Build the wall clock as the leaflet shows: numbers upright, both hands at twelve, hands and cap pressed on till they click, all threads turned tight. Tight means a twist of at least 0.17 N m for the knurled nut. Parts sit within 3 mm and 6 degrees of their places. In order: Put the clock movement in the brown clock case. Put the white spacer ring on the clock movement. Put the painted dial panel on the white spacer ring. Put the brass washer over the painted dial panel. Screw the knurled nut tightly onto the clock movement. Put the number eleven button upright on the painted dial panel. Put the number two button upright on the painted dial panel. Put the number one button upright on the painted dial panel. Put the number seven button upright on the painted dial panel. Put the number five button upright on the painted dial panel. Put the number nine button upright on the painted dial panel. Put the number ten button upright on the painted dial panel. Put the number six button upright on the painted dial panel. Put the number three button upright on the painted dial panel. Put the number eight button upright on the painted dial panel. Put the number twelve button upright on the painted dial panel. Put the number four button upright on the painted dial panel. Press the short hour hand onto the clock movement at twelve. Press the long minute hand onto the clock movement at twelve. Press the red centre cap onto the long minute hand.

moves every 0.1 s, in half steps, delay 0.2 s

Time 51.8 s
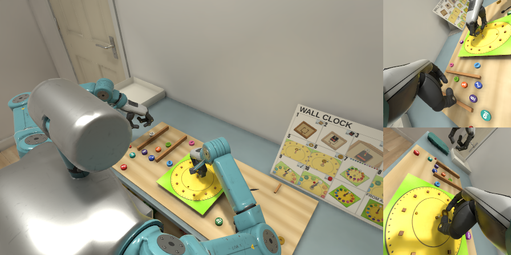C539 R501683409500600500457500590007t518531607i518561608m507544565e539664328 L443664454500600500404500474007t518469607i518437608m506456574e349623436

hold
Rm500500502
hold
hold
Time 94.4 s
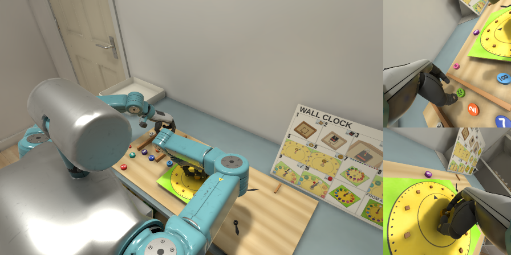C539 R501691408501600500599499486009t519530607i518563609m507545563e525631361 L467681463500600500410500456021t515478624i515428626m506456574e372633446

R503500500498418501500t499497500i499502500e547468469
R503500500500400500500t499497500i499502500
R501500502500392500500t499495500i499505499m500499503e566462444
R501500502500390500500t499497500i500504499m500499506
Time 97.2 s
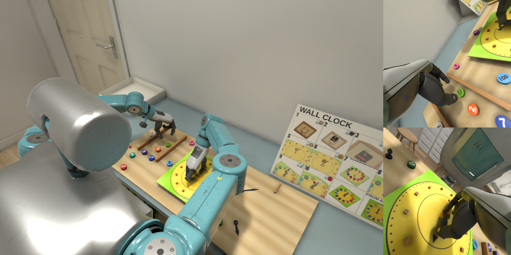C539 R499691409498600500440499420017t517524607i517569608m507544574e520632363 L467681462500600500410500456021t515478624i515428626m506456574e372632445

R503500500500482497500e491490507
hold
R501500502
Rt500503500i500497500
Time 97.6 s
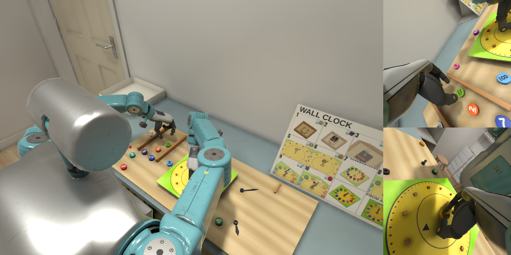C539 R500691408499600500476500403017t517524607i517569608m507544574e514630367 L467681462500600500410500456021t515478624i515428626m506456574e372633445

R501500502502502499500t500505500i500495500
R502500503502506499500i500495500
R502500503500510500500i501494500
R501502502500520500500t500500498i501497498
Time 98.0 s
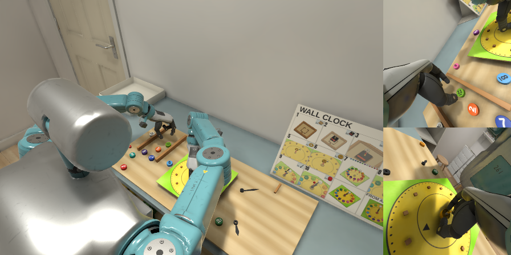C539 R500691409500600500476500403013t517526607i517566608m507544574e513630367 L467681462500600500410500456021t515478624i515428626m506456574e372633446

R501502502500552500500t501507496i502491495m500500498
R502502503500586500500t502514493i503485491m500500497
R502500503500602500500t502517493i503484491m500500497e579508454
R502500503501606502500t502517492i503482490m500500497
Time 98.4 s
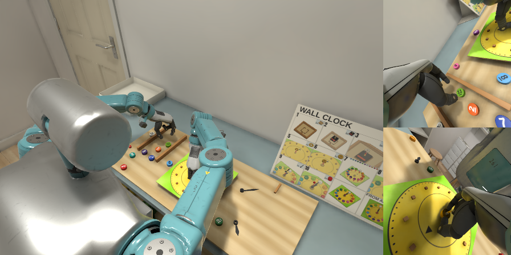C539 R500691409501600500457501410010t517528606i518563607m507544573e516631366 L467681462500600500410501456021t515478624i515428626m506456574e372633446

R504500502501606502500t502518492m500500497e593506428
R503500500501606502500m500500497
R503502500501606502500m500500497e580498418
R503502500501606502500
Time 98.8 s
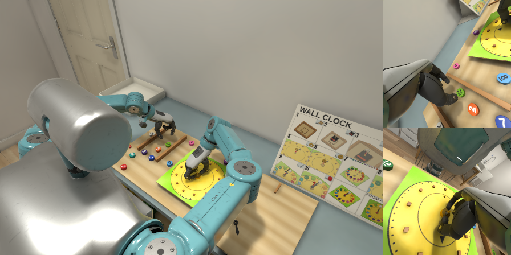C539 R500691410501600501407501464010t517529606i520564608m507544569e534632354 L467681462500600500410501456021t515478624i515428626m506456574e372633446

R504502499501604502500i501481489m500500497
R503502500502598503500e542458443
R503502500502586503500
R502502499501572502500t504517491m500501498
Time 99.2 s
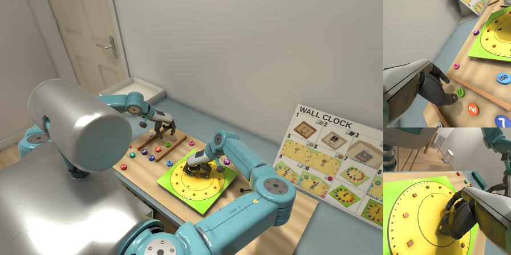C539 R501691410502600500408502539009t516529607i520564608m507544566e548630338 L467681462500600500410501456021t515478624i515428626m506456574e372633446

R502502499501564502500e504446495
R500502497500562503500
R500502497500562503500
R499502498501566502500
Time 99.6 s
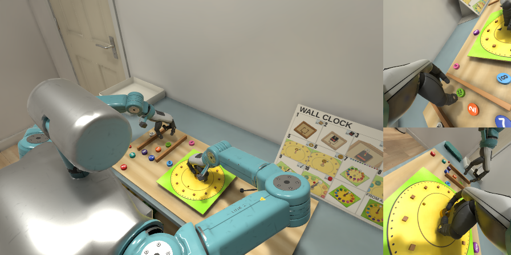C539 R501691410502600501443501582010t518529606i520564608m507545563e552618333 L467681462500600500410500456021t515478624i515428626m506456574e372633446

R499502498501572502500
R500502500501586502500e487534523
R500502500500600500500
R499500498500606500500
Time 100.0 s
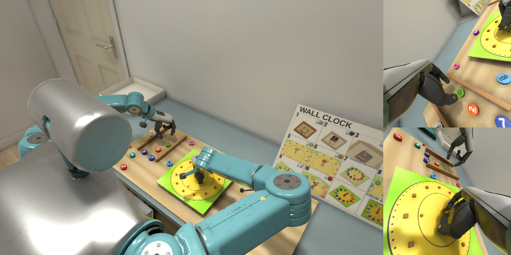C539 R502691409501600500487500599010t519529606i519564608m507545563e552620333 L467681462500600500410500456021t515478624i515428626m506456574e372633446

R497500500502606499500e447530569
R497502500502606499500
R498502501500606500500e433532567
R498502501500606500500e430512567
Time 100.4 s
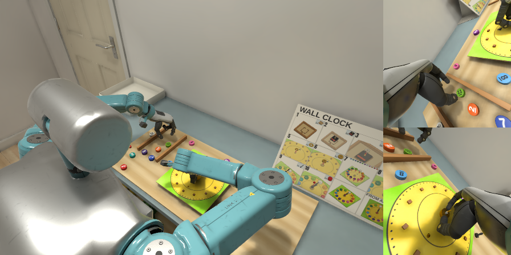C539 R502691409500600500558500582010t519529607i519563609m507545563e544627344 L467681462500600500410500456021t515478624i515428626m506456574e372633446

R498500501499604498500e431498561
R498500501499594498500
R500500503500576500500e452516529
R501502502498542501500
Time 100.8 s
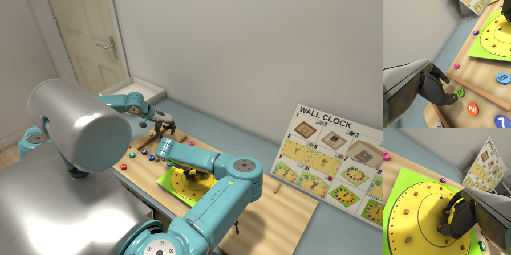C539 R501691408500600501598500519010t518529607i519563609m507545563e531630357 L467681462500600500410500456021t515478624i515428626m506456574e372633446

R501502502497514500500
hold
hold
R501500502500500500500
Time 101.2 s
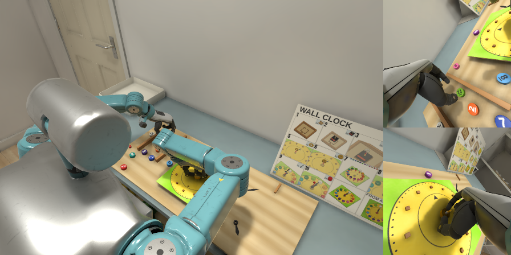C539 R501691408501600501599500485010t518529607i519564609m507545563e525632361 L467681462500600500410500456021t515478624i515428626m506456574e372633445

hold
hold
hold
R501500502498496501500t502513494i501485491
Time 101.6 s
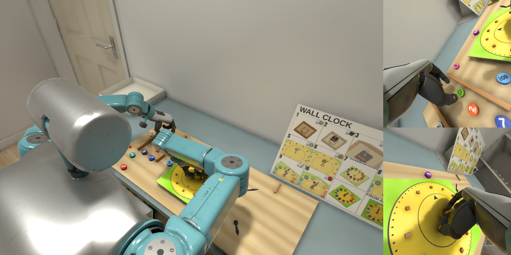C539 R501691408501600502599499485010t518529607i519564609m507545563e525632361 L467681462500600500410500456021t515478624i515428626m506456574e372633446

R502502503497488500500t501505498i500495497e504486499
R504502502497468500500t500499500i501500500
R504500502497444500500i502502500
R504500502497418500500t500497500i501503500e550466469
R503502500497398500500t499497500i500503500
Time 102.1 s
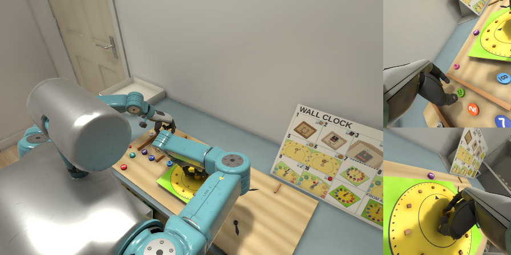C539 R501691408501600501600499496010t518529607i518564608m507545563e526630360 L467681462500600500410501456021t515478624i515428626m506456574e372632445

R502500499497390500500t499495500i500504500e566462444
R502500499497390500500t499495500
R500500500498390501500t500497500e562468430
R500500500498390501500t500501500i499501500m500499505
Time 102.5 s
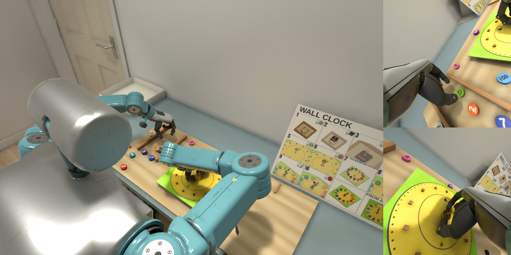C539 R501691409501600501580499560016t517525607i519567609m507545563e538623352 L467681463500600500410501456021t515478624i515428626m506456574e372633446

R501500502498390501500i498501499m500498507e542468437
R501500502498394501500t500502500i498500499m500498507
R500498503500416500500m500500506
R500498503501440502500
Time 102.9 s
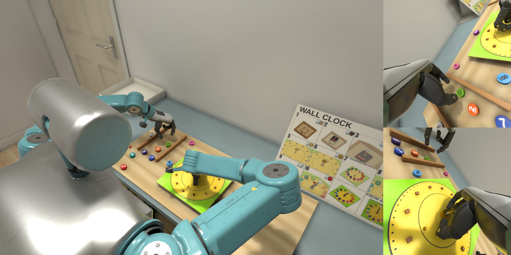C539 R501691409501600500512500599018t517523607i518569608m507543567e549616338 L467681462500600500410500456021t515478624i515428626m506456574e372632445

R498498501498452501500m500501503
R501498502498454501500
R502498503500454500500e495492506
R501500504502454499500e511540494
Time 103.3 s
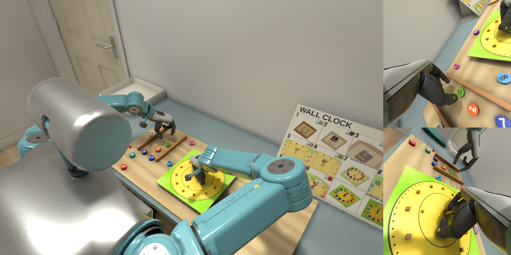C539 R501691409501600500462500592017t517524607i517569608m507543573e549609336 L467681462500600500410500456021t515478624i515428626m506456574e372632445

R498502501500450500500e517576487
R497500500498448501500e511584491
R499500498500446500500e500580500
R500502500500426500500e483580521
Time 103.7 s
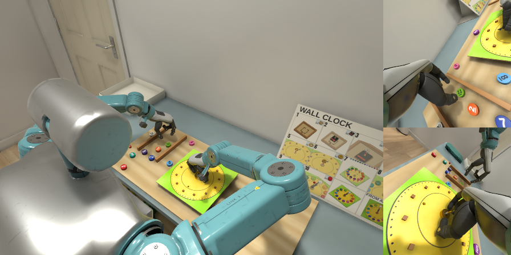C539 R501691410501600501433500574017t517525607i517569608m507544574e550615335 L467681462500600500410500456021t515478624i515428626m506456574e372633446

R498500501499404498500
R496502501499392498500
R496500501500390500500
R496500498499390498500
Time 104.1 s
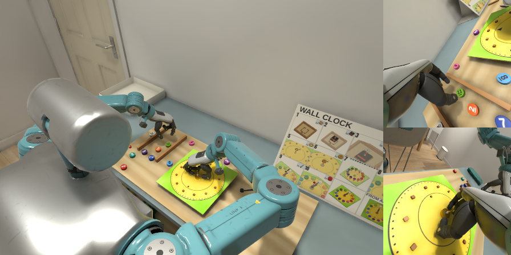C539 R501691410501600500404501529017t517524607i517569608m507544574e547630340 L467681462500600500410500456021t515478624i515428626m506456574e372633445

R496500498500390497500e410490583
R497500500500390497500
R499500498499390496500
R500500497499400496500
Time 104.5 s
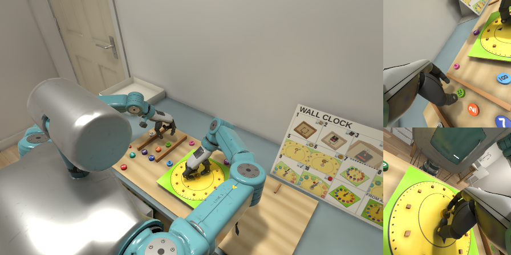C539 R500691409499600501413500451017t517524607i517569608m507544574e531632356 L467681462500600500410500456021t515478624i515428626m506456574e372632445

R502498499501414494500
R503498500501446494500e468484517
hold
hold
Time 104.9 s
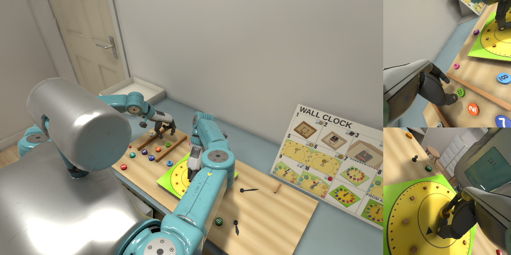C539 R500691409499600501467500406017t517524607i517569608m507544574e515631366 L467681463500600500410500456021t515478624i515428626m506456574e372632445

R501500502
Rt500502500i500498500
R500500500500502500500t500505500i500495500
R500502500500504500500
R500502500500508500500i500495500
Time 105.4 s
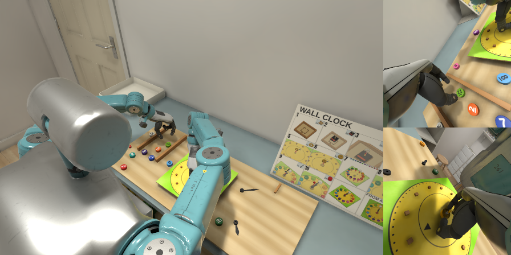C539 R500691409501600500475501403016t517525607i517569608m507544574e513629367 L467681462500600500410500456021t515478624i515428626m506456574e372632445

R500500500500518500500t500497500i500497500
R501502502500550500500t500503498i501495498m500500499
R501502502500582500500t501511495i502489494m500500497
R502502503500600500500t502517492i503484490e578508457
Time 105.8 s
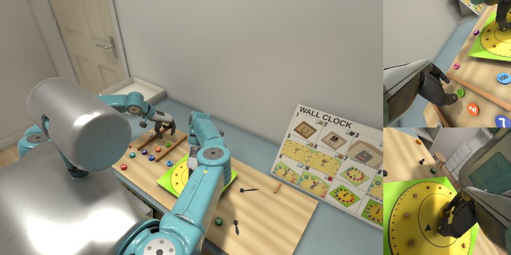C539 R500691409500600500468501405011t517528607i518564608m507544574e514630366 L467681462500600500410500456021t515478624i515428626m506456574e372632445

R502500503501606502500i503485491m500500497
R502500503501606502500t502518492i503482491m500500497
R504500502501606502500m500500497e586504421
R503500500501606502500m500500497
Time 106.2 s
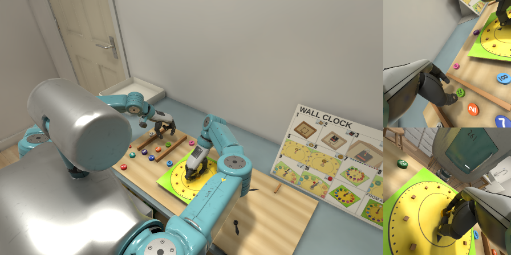C539 R500691410501600500416501446009t517529606i518563607m507544571e529632358 L467681462500600500410500456021t515478624i515428626m506456574e372633446

R504502499501606502500i498483490m500500497
R503502498500602503500e558480428
R504502499501598502500t504518490m500500497
R502502499501586502500e529446462
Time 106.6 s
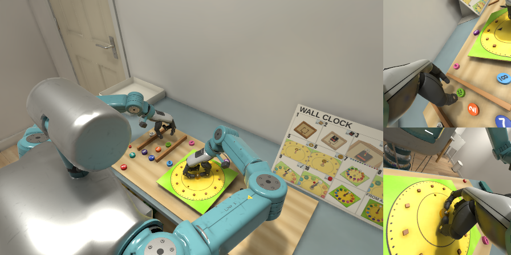C539 R501691410502600500402502520008t516530607i524562608m507544567e545632342 L467681462500600500410501456021t515478624i515428626m506456574e372632445

R502502499501572502500
R502502499501564502500i501482489m500501498e504444495
R500502497501562502500
R499502498501562502500
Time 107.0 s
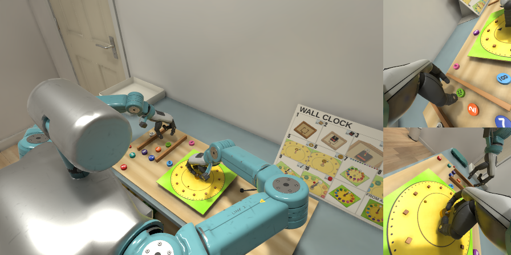C539 R501691410501600500433501574008t517530607i520563609m507544564e552622333 L467681462500600500410500456021t515478624i515428626m506456574e372633446

R499502498500564500500
R500502500500570500500
R500502500501586502500e487532523
R500502500501600502500
